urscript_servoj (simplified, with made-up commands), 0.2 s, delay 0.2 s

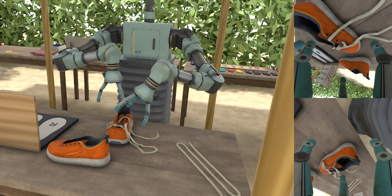R joints 65 31 -74 131 116 -126 26, 364 -90 128, 5 8 -100, -38 92 5, 142, tips 0 -82 146, 71 41 146, -71 40 147. L joints 56 31 -59 105 97 -88 -12, 512 36 127, 15 -53 -83, 19 84 -50, 142, tips 0 82 146, 71 -41 147, -71 -41 147. Torso joints 392. Base. Camera 1478 313 535, -93 -19 -32, -22 97 5
right: servoj([1.1413, 0.5460, -1.2949, 2.2862, 2.0304, -2.1992, 0.4529])
right: rq_move(0)
right: set_thumb([0.000, -0.082, 0.146])
right: set_index([0.071, 0.041, 0.146])
right: set_middle([-0.071, 0.040, 0.147])
left: servoj([0.9743, 0.5475, -1.0310, 1.8247, 1.6908, -1.5350, -0.2018])
left: rq_move(0)
left: set_thumb([0.000, 0.082, 0.146])
left: set_index([0.071, -0.041, 0.147])
left: set_middle([-0.071, -0.041, 0.147])
set_torso([0.392])
set_base([0.000, 0.000, 0.0000])

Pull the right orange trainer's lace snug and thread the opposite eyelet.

right: servoj([1.0247, 0.6469, -1.0293, 1.9747, 2.0354, -2.1695, 0.0054])
left: servoj([1.2015, 0.5464, -1.2938, 1.9793, 1.8308, -1.8132, 0.4840])
left: set_thumb([0.000, 0.082, 0.147])
set_base([0.000, 0.000, 0.0002])
